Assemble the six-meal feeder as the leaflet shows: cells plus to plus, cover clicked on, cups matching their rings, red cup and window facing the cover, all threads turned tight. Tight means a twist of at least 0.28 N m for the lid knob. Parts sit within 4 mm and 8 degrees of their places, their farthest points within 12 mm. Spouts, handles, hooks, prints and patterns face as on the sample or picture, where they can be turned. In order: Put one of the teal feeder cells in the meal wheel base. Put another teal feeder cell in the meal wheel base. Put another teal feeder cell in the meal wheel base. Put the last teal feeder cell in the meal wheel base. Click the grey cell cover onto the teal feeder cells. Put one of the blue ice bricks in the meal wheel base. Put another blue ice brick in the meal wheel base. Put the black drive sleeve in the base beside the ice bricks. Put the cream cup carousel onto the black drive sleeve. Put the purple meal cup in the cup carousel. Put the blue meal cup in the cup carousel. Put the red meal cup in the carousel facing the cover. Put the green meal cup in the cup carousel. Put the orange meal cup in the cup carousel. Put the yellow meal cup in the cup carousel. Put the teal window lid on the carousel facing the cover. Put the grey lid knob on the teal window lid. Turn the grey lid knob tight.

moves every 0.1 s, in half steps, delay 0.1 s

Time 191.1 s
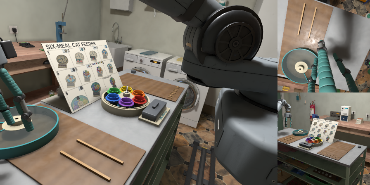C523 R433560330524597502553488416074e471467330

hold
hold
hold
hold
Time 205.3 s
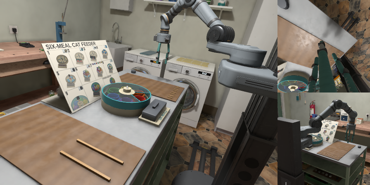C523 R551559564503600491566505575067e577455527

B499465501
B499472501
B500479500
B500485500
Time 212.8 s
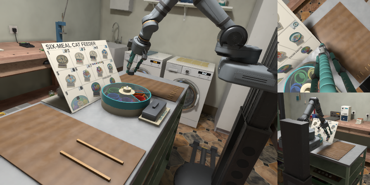C523 R496562497476590537547478586048e552451459

R494476383
R494476383
R494476383
R496478396
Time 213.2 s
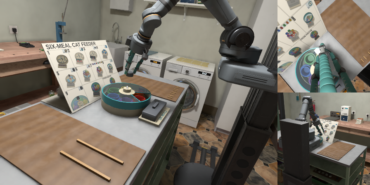C523 R495557471476590537547477585048e555449442

R496482415
R498488441
R498492464498502499500
R498496483
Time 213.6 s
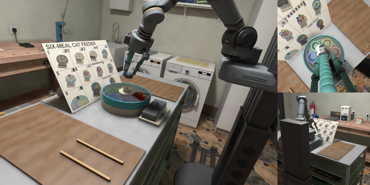C523 R494553452476590537547477585048e557449431

R499500495
hold
hold
hold
hold
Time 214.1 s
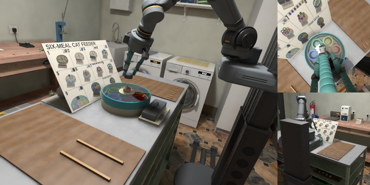C523 R494552449477590537548478585048e557449430

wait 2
R500520500501498503500
R500540500
R498544499501500503500
R498540499502500501500
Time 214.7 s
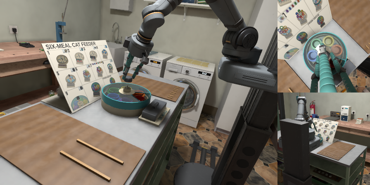C523 R494558450475590537547478585048e556451429

R500530500
R500518500
hold
R501510498500500500500
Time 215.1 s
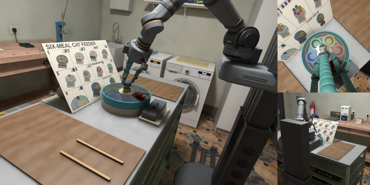C523 R494562450475589538547478585048e554455428

hold
hold
R500508496
R500506496
R501504494
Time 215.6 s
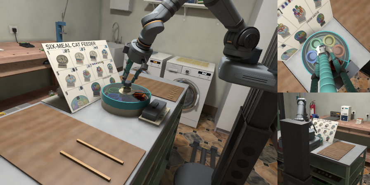C523 R494562449474589538548477585048e554455428

R503504495
R503502499
R502500501
hold
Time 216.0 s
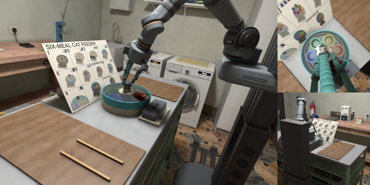C523 R494563449475589538547477585048e554455428

R502500501
hold
hold
R500508500
R500516500
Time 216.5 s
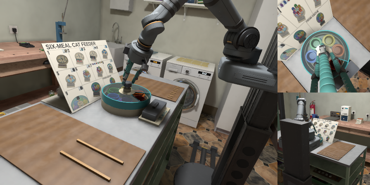C523 R494563449475589538547478585048e554455428

R498512499
hold
hold
R500506500500500500513
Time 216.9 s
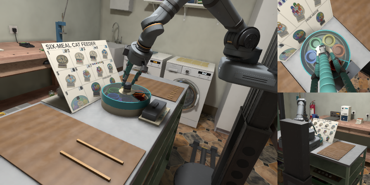C523 R494565449475589538548477585048e553456427

hold
hold
hold
R500498500
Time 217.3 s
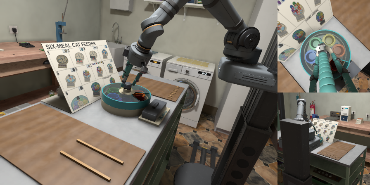C523 R494566449475589538548477585062e553456427

hold
hold
hold
R500478500500500500494
R500458500499496497500
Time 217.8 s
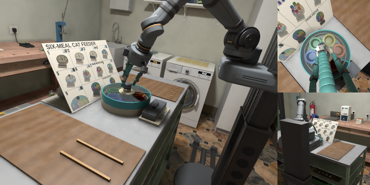C523 R494565449475589538548477585062e553456427

R502456501502478489500
R500468500505460480500
R500480500508448475500
R499492497506442474500
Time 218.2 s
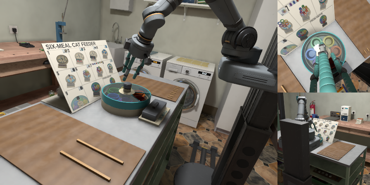C523 R494557449476590535531473591056e556450430

R501496498506440474500
R503498499506438474500
R501498498505438475500
R501500498503438474500
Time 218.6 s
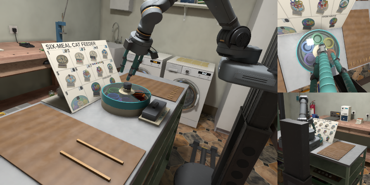C523 R494555449479593530483466593056e554448435

R501500498502438476500
R501500498503438479500
R501500498503436479500
R501500498500436479500
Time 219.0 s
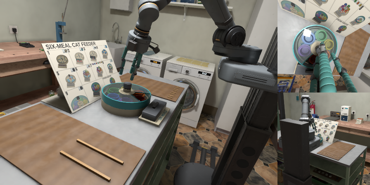C523 R495555448483596524437471572056e553447439

R498500499499436481500
R500500500501436482500
R501500498500436484500
R502500497498436483500
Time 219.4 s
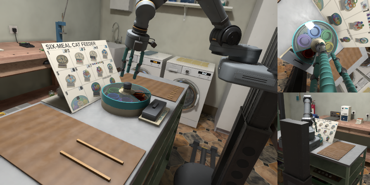C523 R495555448488598517407483533056e551448444

R501500498497436485500
R500500500498436487500
R501500498498434487500
R502500497496434486500
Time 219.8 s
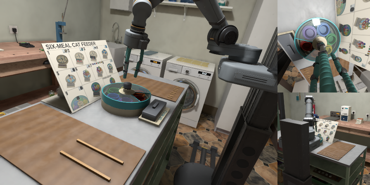C523 R495555448492599511401494485056e549448448

R501502498495434488500
R500504500494434490500
R501506498493436492500
R499506497494438494500
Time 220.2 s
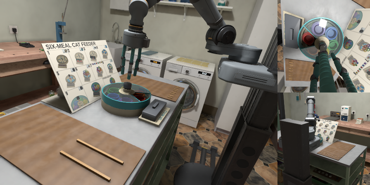C523 R495555447497600505421501439056e547450452

R501510498494448494500
R500514500495462497500
R500516500497476498500
R500516500498488499500
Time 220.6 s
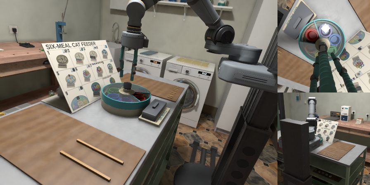C523 R495558447500600500450500414056e545452455

R500510500
hold
R500500500500500500500
hold
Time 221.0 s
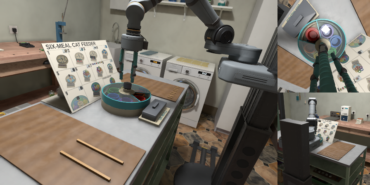C523 R495560447501600500455500411056e544454456

hold
R501518503
R500534504502500501500
R498534503
R499524502
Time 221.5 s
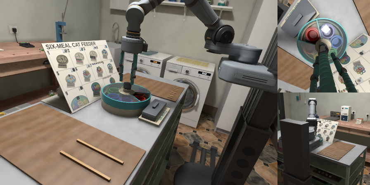C523 R495564448501600500455501411056e543455455

R500512500
hold
R500498500499500502500
hold
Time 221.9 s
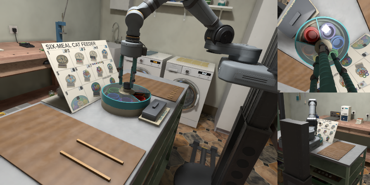C523 R495567448500600500455501411056e541457455

hold
R500502500500500500481
R500504500500508500500
R500502500500544500500
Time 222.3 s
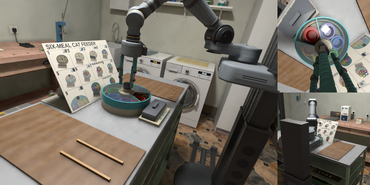C523 R495567448500600500455500411054e542457455

R500500500500582500500
R500500500500600500500
R500500500498604499500
R500500500498604499495
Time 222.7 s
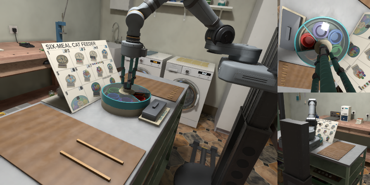C523 R495567448500600500416500445041e542457454

R499500502500604500500e501500487
R499500502500604500500
R499500502498604499500
R499500502498604499500
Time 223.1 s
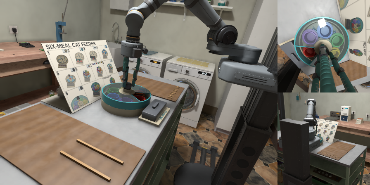C523 R495567448500600501402500521040e542457452

R499500502500602500500
R499500502499602502500
R499500502499604502500
R499500502499604502500
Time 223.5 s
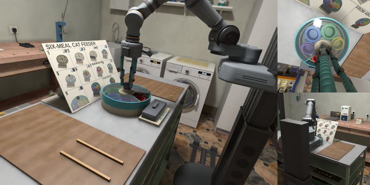C523 R495567447500600500446500584040e542457451

R499500502499604502500
R499500502499604502500
R499498502499604502500
R499498502499604502500
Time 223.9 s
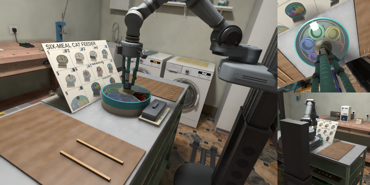C523 R495567447501600500522500597040e542458449

R501498503499604502500
R501498503500602500500e507508488
R500498500500602500500
R500498500502604501500
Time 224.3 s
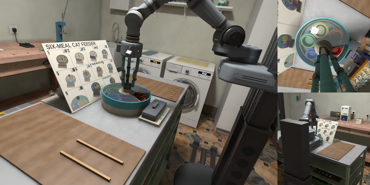C523 R495567448500600499585500553040e543459448

R500498500500604500500
R500498500500604500500
R500498500500604500500
R500498500500602500500
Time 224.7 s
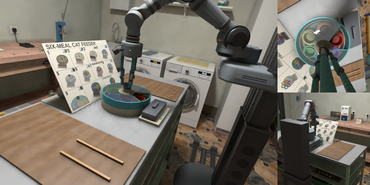C523 R495567448500600500597500476040e544460446

R500498500500602500500
R500498500500604500500
R500498500500604500500
R500498500500604500500
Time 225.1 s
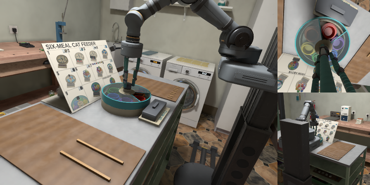C523 R495567448500600500551500414040e545462444

R500498500500596500500
R500498500500560500500
hold
hold
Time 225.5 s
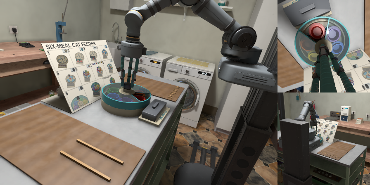C523 R495567448500600500489500401040e546463443

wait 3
R499496502
hold
hold
R500496500500500500510
R500496500500500500507
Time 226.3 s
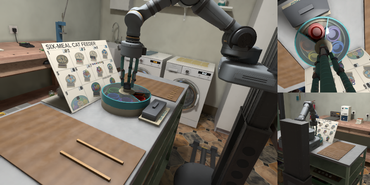C523 R495567448500600500488500401041e546463443

hold
hold
R500500500500476500500
R500500500500432500500
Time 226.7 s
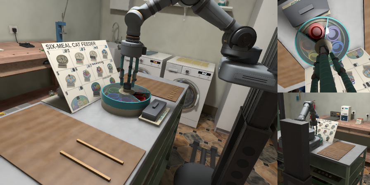C523 R495567448500600500490500400047e546463443

R500500500500402500500
R502502501500394500500
R500500500500392500500
R500500500500392500500
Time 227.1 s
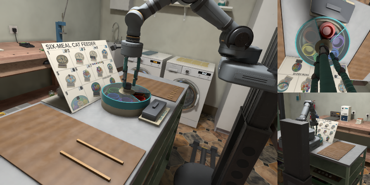C523 R495567448500600500559500419047e545461445

R500500500500392500500
R500500500500392500500e498498503
R500500500500392500500
R501500498500392500500
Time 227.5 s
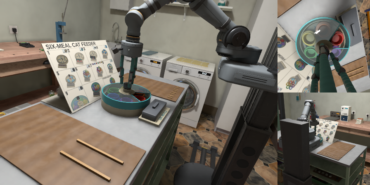C523 R495567448500600500599500488047e545460446

R500500500500392500500
R499500502500394500500
R500500500500392500500
R501500498500392500500
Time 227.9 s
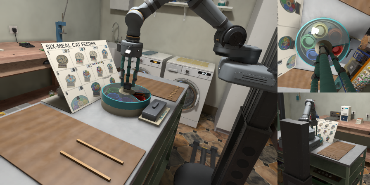C523 R495567448500600500576500565047e544458447

R500500500500392500500
R499500502500394500500
R502500501501392498500
R502500501500392500500
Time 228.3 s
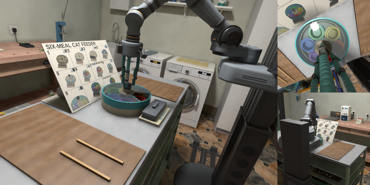C523 R495567448500600500504500600047e543457449

R500500500500394500500
R500500500500392500500
R500500500500392500500
R500500500500392500500
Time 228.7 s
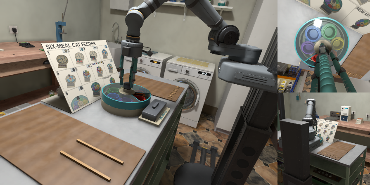C523 R495567448500600500430500571047e542456451

R500500500500392500500
R500500500500394500500
R500500500500394500500
R500500500500392500500
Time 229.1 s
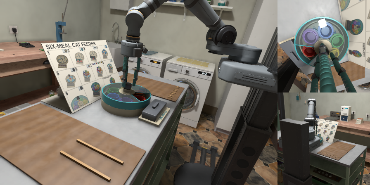C523 R495567448500600500400500497047e542456453

R500500500500392500500
R500500500502392501500e500500500
R500500500502416501500
R499500497500460500500
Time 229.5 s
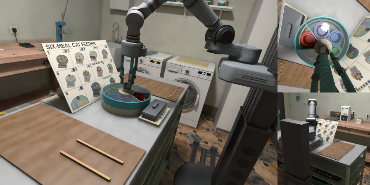C523 R495567448500600500432500426047e542456455

hold
hold
hold
R500500500500500500500
R500500500500500500491
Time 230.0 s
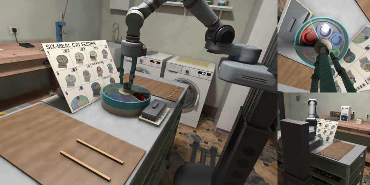C523 R495567448500600500440500420047e542457455

hold
R500502500500508500500
R501502498500546500500
R500502500500586500495
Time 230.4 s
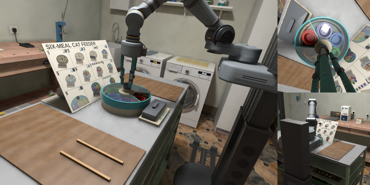C523 R495567448500600500434500424041e541457455

R500502500500604500500
R500502500500608500500
R500502500498608499500
R500502500498608499500
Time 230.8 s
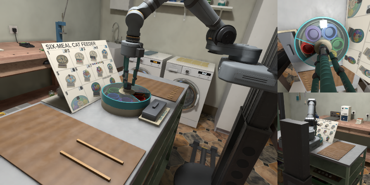C523 R495567448500600500400500492040e542456453

R500502500500610500500
R500502500500608500500
R500502500498608499500
R500502500500606500500
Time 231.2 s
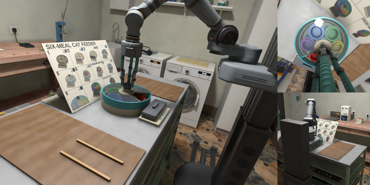C523 R495567448500600500427500568040e542457452

R500500500499608502500e505502487
R500500500497608501500
R500500500500608500500
R500500500500608500500
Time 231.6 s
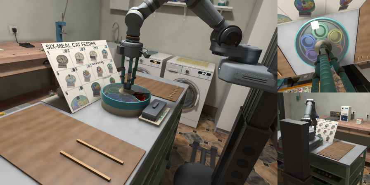C523 R495567448500600500500500600040e542457450

R500500500499608502500
R500500500499608502500
R500500500499608502500
R500500500499606502500
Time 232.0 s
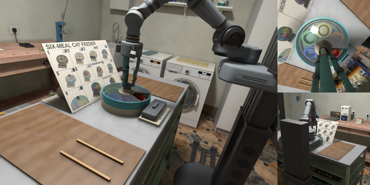C523 R495567448500600500574500568040e543458448

R500500500499608502500
R500500500499608502500
R500500500499608502500
R500500500499606502500
